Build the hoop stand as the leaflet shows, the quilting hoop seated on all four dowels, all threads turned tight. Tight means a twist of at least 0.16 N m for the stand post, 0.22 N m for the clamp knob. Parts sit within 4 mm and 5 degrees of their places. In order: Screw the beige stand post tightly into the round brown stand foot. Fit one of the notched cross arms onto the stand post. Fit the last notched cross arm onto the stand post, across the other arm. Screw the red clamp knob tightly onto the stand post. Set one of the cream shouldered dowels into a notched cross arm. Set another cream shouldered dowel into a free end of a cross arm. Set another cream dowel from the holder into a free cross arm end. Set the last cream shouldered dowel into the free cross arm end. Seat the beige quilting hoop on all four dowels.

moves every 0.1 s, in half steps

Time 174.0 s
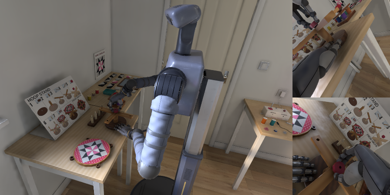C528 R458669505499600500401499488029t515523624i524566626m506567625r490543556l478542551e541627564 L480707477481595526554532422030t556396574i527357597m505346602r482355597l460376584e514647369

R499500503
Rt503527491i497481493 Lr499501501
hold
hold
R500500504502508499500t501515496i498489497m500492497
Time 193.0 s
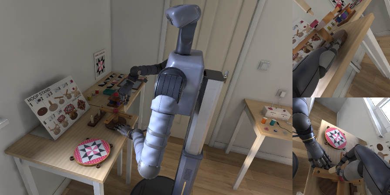C528 R479650496500600500443500418000t515537624i516557625m506545564r490542558l478541552e541610576 L480707477481595526554532422030t556396574i527356597m504346602r482355597l460376584e514647369

R563530485499474498500
R534518492500486500500 Lm499517515
R510506498 Li500501500r501501501
Li500501501m499517515
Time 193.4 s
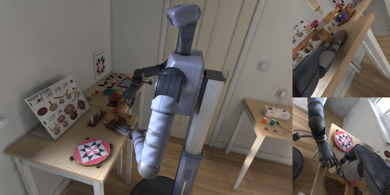C528 R485653494499600500450500413000t515537624i516557625m506545564r490542558l478541552e546610578 L480707477481595526554532422029t556396574i527357597m504347602r483355597l460376584e514647369

R496502500499500498500 Lm499517515
Lr500501502
R498500501
R498500501 Lr500501501
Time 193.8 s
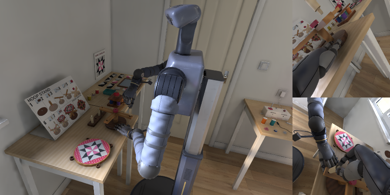C528 R485653494500600500450500413000t515537624i516557625m506545564r490542558l478541552e545610577 L480707477481595526554532422029t556396574i527357597m504347602r483355598l460376584e514647369

R494508502 Lr500500501
R493516503 L500516491
R494520502
R496518502 Lm499517514r500501501
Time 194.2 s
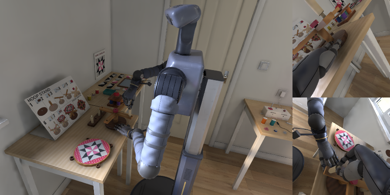C528 R484656495500600500450500413000t515537624i516557625m506545564r490542558l478541552e546610577 L480707477482595526554532422029t556396574i527357597m505347602r483355598l460376584e514647369

hold
hold
R501510502t502509497i501492497r500501499 Lr500500499
R502514504t502511497i501490497
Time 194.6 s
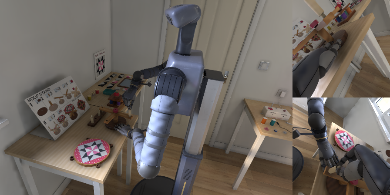C528 R484656495499600499450499413000t515537624i516557625m506545564r490542558l478541552e546611577 L480707477482595526554532422029t556396574i527357597m505347602r483355598l460376584e514647369

R502518506m500500499r500501498l500501499 Lr499500500
R502520506 Lm498516515
R502522504t502511496m500500499 L499516494r500500501
R499512503i502490496
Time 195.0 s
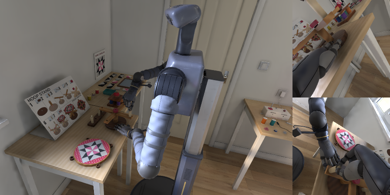C528 R485659495500600499450499413000t516538624i516556625m507545563r490543556l478542551e547611577 L480707477482595526554532422029t556396574i527357597m504347602r482355597l460376584e514647369

R499516503 Lm498517516
R499520503 Lr500500499
Lr500499498
Lm499517515r500501500
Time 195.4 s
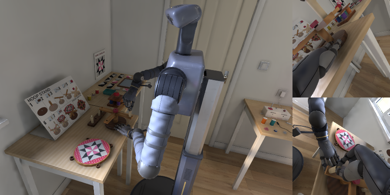C528 R485659495499600499450499413000t516537624i517555624m507545563r490543556l478542551e547611577 L480706477482595526554532422029t556396574i527357597m504347602r482354596l460376584e514647369

Li500501500r500500501
hold
hold
R501522506 Li500502502m499516514r500499499
